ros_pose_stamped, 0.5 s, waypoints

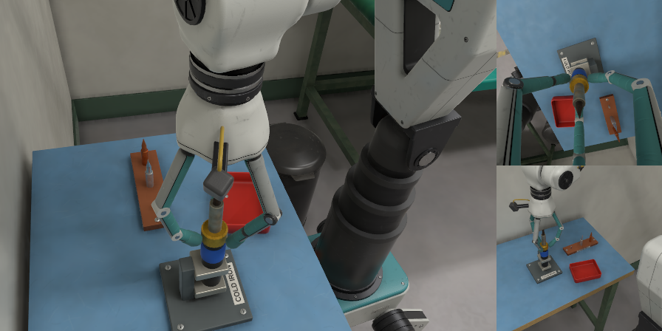R 429 167 143, 0 0 -100, 62 -78 0, 31, tips 0 -23 199, 19 11 198, -19 11 198. Camera 543 452 565, -32 -63 -71, -93 36 10
pose: {position: {x: 0.4286, y: 0.1673, z: 0.1430}, orientation: {x: -0.944, y: -0.330, z: 0.002, w: 0.000}}
gripper: {position: 0.0314}
thumb: {thumb_x: 0.0000, thumb_y: -0.0225, thumb_z: 0.1987}
index: {index_x: 0.0192, index_y: 0.0110, index_z: 0.1982}
middle: {middle_x: -0.0188, middle_y: 0.0108, middle_z: 0.1982}

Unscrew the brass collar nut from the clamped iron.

pose: {position: {x: 0.4269, y: 0.1679, z: 0.1442}, orientation: {x: -0.944, y: -0.331, z: 0.002, w: 0.000}}
gripper: {position: 0.0408}
thumb: {thumb_x: 0.0000, thumb_y: -0.0270, thumb_z: 0.1998}
index: {index_x: 0.0235, index_y: 0.0136, index_z: 0.1998}
middle: {middle_x: -0.0235, middle_y: 0.0135, middle_z: 0.1998}
